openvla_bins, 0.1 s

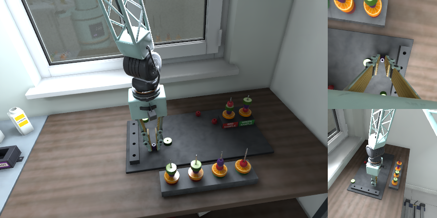R -40 136 838, 7 79 61, -99 12 -4, 20. Base. Camera 659, -7 -79 -61

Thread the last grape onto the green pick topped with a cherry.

128 124 125 128 128 128 24 128 128 128
